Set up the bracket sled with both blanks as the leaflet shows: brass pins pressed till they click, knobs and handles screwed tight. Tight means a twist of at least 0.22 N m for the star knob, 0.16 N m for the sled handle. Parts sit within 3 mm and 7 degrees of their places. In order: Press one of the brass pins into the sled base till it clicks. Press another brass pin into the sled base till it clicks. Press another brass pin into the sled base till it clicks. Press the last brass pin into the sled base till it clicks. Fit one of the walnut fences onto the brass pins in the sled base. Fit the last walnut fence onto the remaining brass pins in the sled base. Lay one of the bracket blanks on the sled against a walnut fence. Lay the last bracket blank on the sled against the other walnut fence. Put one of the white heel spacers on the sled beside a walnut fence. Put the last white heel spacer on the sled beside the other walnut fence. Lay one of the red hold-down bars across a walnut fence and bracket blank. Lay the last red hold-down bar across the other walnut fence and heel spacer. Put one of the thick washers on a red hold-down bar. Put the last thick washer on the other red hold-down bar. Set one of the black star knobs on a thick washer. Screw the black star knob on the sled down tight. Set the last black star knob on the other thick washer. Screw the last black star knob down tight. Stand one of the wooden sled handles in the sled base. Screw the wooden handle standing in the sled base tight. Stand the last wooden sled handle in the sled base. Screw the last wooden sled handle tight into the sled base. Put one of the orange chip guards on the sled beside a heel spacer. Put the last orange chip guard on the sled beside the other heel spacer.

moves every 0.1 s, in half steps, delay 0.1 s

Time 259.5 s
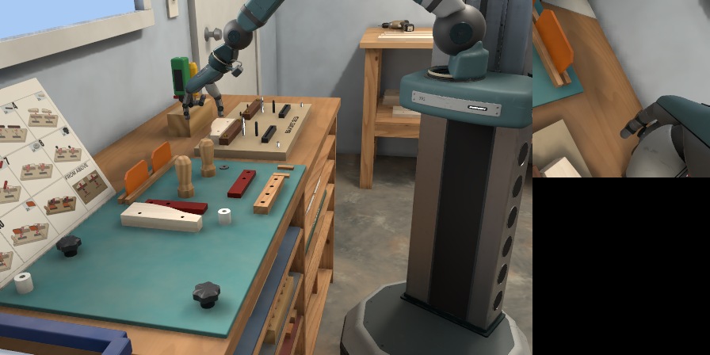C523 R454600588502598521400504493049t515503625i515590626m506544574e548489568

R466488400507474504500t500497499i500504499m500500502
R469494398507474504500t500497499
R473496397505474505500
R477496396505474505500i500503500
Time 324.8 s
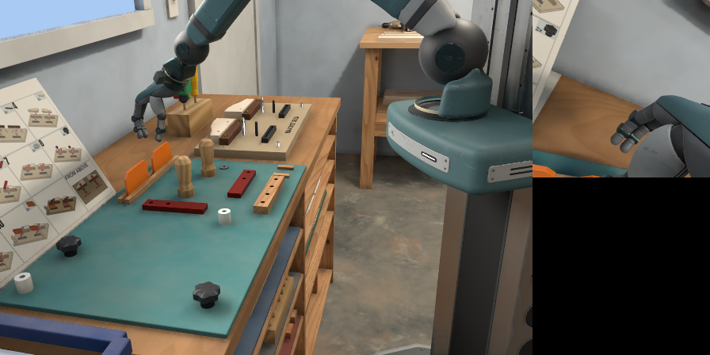C523 R428597537491599486419500558038t515520624i524573626m507573625e526490505

R452494412499482502500
R456496409498482501500
R460496407498482501500
R461498405498482501500
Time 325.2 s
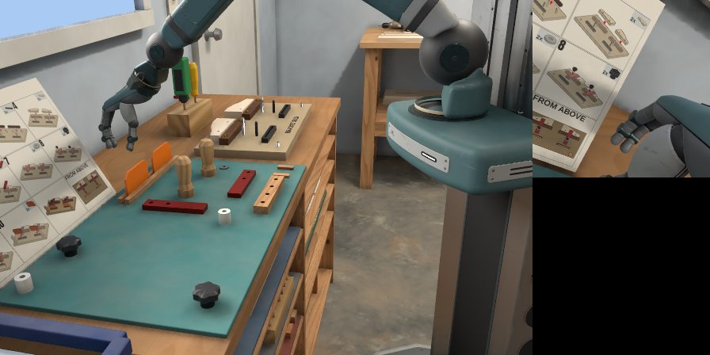C523 R416595516492599485411500547038t515520624i524573626m507573625e521492497

R464500402498482501500
R468500401499482502500
R472502400501482502500
R475502397500482500500
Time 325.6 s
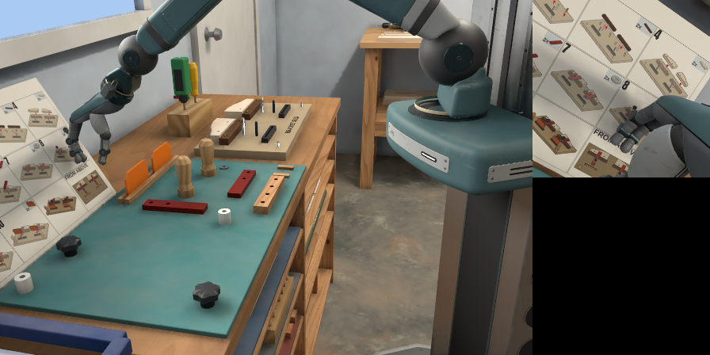C523 R407595494495599484406500534038t515520624i524573626m507573625e516496488

R479506396498482501500
R483508395499482502500
R489512395498484501500
R491516394498484501500
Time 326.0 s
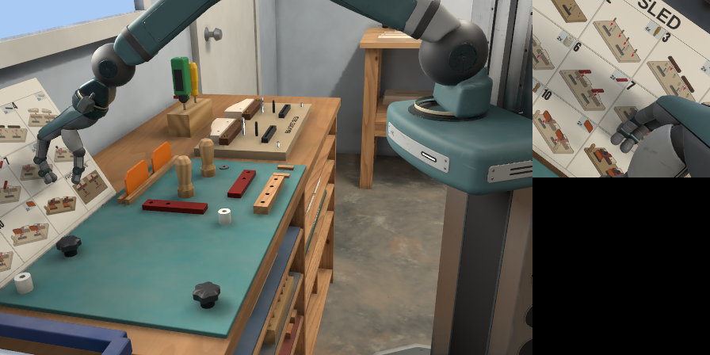C523 R401596471497599484402500521038t515520624i524573626m507573625e513500479

R495524393499484502500
R498528397501484502500
R502530398500484500500
R505534399500484500500
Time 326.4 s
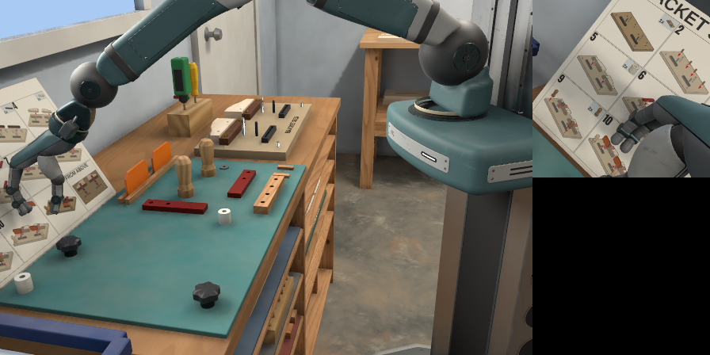C523 R399601448499599483400500509038t515520624i524573626m507573625e510507470

R509534406499486502500
R510530418499488502500
R511524435498492501500
R510518454500494500500
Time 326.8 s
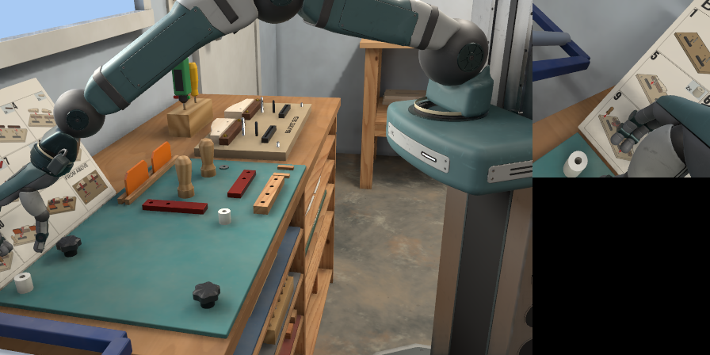C523 R399608428500599483400500498038t515520624i524573626m507573625e508515461

R509510474
hold
hold
hold
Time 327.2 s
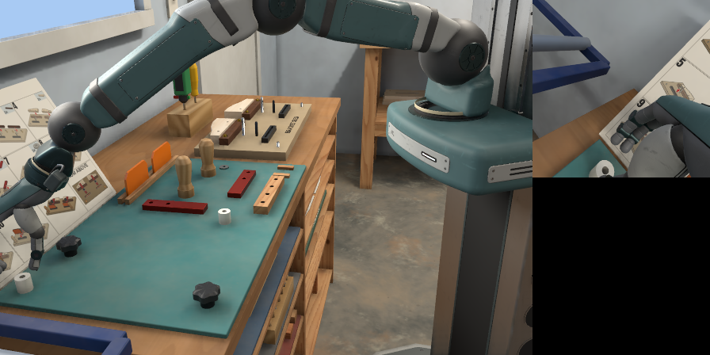C523 R400610421501599483400500495038t515520624i524573626m507573625e508518458

hold
hold
R509500502
hold
hold
